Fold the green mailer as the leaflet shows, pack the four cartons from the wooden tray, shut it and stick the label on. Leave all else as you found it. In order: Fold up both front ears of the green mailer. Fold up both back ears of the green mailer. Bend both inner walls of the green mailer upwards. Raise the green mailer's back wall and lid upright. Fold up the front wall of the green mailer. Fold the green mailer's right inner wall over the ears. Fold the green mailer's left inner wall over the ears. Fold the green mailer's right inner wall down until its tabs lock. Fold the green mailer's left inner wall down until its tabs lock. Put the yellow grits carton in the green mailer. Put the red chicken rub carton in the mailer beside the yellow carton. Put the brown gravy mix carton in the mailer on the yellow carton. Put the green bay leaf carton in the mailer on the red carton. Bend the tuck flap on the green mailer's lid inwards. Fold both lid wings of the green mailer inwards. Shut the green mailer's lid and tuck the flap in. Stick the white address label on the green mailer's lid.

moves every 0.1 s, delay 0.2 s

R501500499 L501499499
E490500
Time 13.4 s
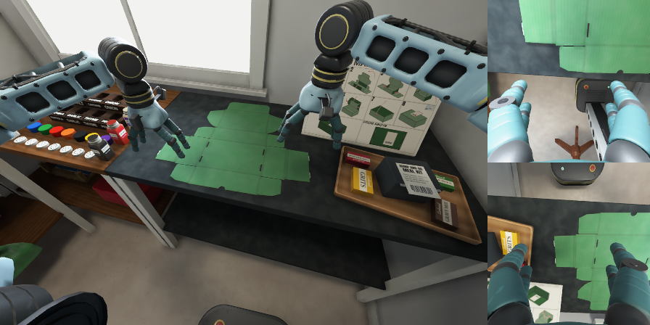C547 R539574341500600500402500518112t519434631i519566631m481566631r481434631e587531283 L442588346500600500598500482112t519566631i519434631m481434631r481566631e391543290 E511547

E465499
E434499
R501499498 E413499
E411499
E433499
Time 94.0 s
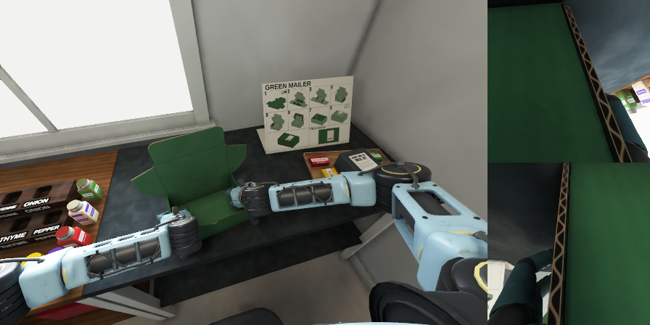C547 R494643348474575561410504457003t518492628i519511627m481510629r481491629e580580309 L441643323454571554413477457003t518506628i519487628m481492628r481511629e399589261 E485547

hold
L502504499499501499500t501486493i500520490m500522486r500472484
L501501499500501497500t501489495i500515493m500517490r500476488
L501499499502501493500t501491496i500512495m500515492r500479490
L501499499504501490500t501493497i500510496m500513493r500481492
L501498499506501487500i500508496m500511494r500484493
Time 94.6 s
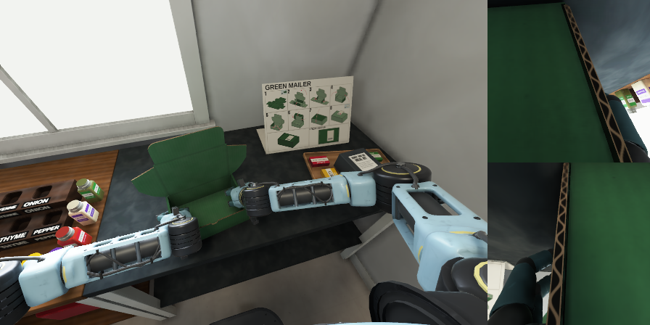C547 R494643348474575561410504457003t518492628i519511627m481510629r481491629e581580309 L441643323455571555413478457004t518507628i519487628m481492628r481511629e399589261 E485547

L501498499506501487500t500494498i500507497r500486494
L501499499505501490500i500506497m500511494r500487494
Li500504498r500488495
Li500503499m500511495r500489496
L502500500r500490496
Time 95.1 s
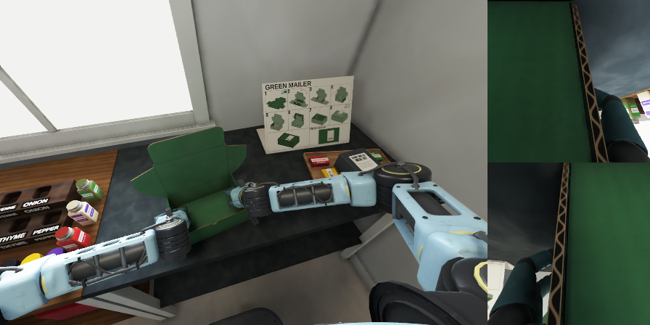C547 R494643347474575561410504457003t518492628i519511627m481510629r481491629e581580308 L441643322465573559411493456006t518509629i519487628m481489629r481510629e394588255 E485547

Lt500493497i500502499
hold
Lt500487493i500512495m500520489r500481490
Lt500479487i500524487m500531479r500471481
Lm500531479r500470481
Lr500471481
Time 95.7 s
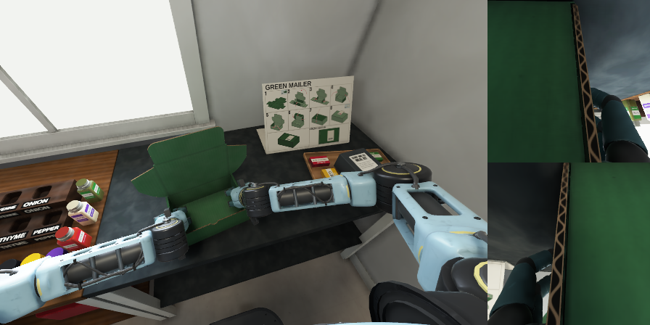C547 R494643347474575561410504457003t518492628i519511627m481510629r481491629e581580308 L441643322467574559410495456005t518509629i519487628m481489629r481509629e393587255 E485547

L502499500502501499500
Lt501480488i500521488
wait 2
R500508501 L502502500
R500509501 L501505500
R500510500 L501507500
L501510500
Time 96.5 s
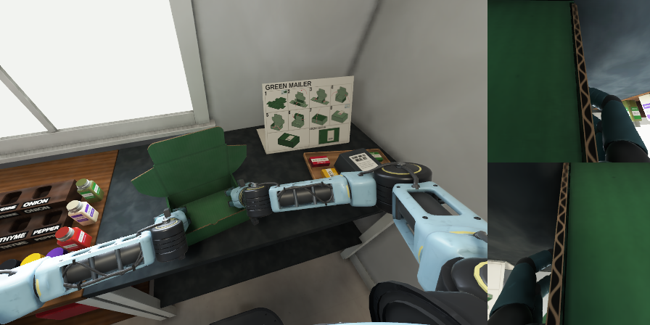C547 R494643347474575561410504457003t518492628i519511627m481510629r481491629e581580308 L441643322467574559410496456003t518508628i519489627m481490629r481508629e393587254 E485547

R500511500 L501512500
R499512500 L500514500t500481489i500523486m500529480r500470479
hold
L500514500
hold
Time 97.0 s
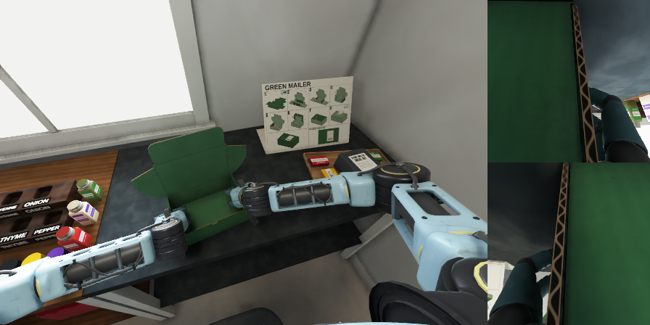C546 R493644348474575561410504457003t518492628i519511627m481510629r481491629e580581309 L441643323468574559410496456003t518508628i519489627m481490629r481508629e393588255 E485547

hold
Rt501514493i500483491m500474485r500527484 L500514500t501485492i500516491m500523486r500475485
Rt501511495i500488495m500479489r500522488 Lt501488495i500511495m500519490r500480489
Rt500508496i500492496m500482491r500519490 L500515500t501490495i500508496m500516492r500483491
R499513501t500507497i500494498m500485493r500517492 Lt501492497i500505498m500513494r500486493
Rt500506497i500496498m500487494r500515493 Lt501493497i500504499m500511495r500487494
Rt500505498i500497499m500488495r500514494 Lt501493498i500502499m500510496r500488495
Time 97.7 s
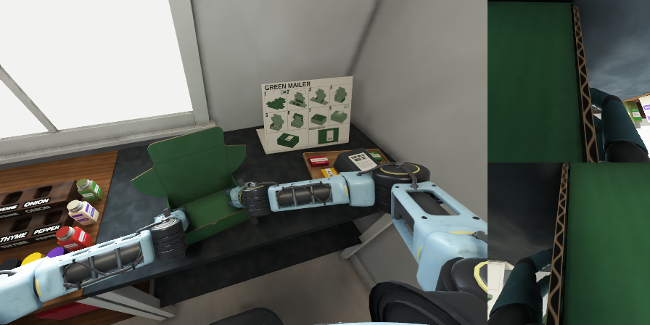C546 R493644348474575561410504457004t518491629i519512628m481510629r481491630e580581309 L441643323468574559410496456004t518509629i519489627m481490629r481509629e392588255 E485547

Ri500498499m500489495r500513494 L500515500t501494498i500501499m500509496r500489495
R500513501t500504498i500499499r500512494 Lm500508497r500490496
Rm500490496r500512495 Lt500494498i500501500
Rt501504499 Lm500507497r500490496
Ri500499500r500511495 Li500500501
